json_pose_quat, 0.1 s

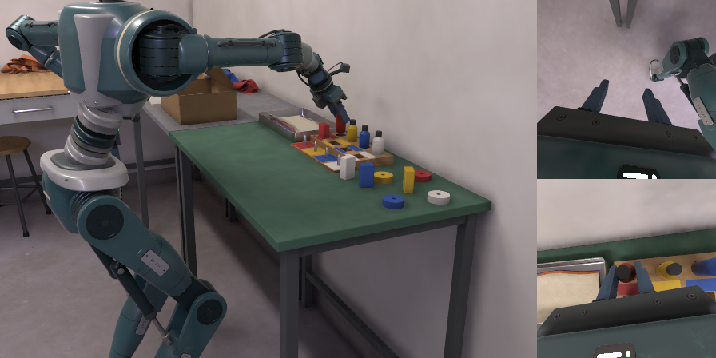R 698 -46 861, 57 -3 -82, -7 -100 -1, 29. L 128 396 702, 8 -3 -100, -31 -95 1, 60. Base. Camera -447 -1420 1305, 51 79 -34, 84 -54 -1
{"right": {"position": [0.698, -0.046, 0.861], "rotation": [0.004, 0.953, -0.033, 0.300], "gripper": 0.029}, "left": {"position": [0.128, 0.396, 0.702], "rotation": [0.009, 0.987, -0.155, 0.043], "gripper": 0.060}, "base": [0.000, 0.000, 0.000]}

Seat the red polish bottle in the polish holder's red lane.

{"right": {"position": [0.698, -0.047, 0.858], "gripper": 0.026}}
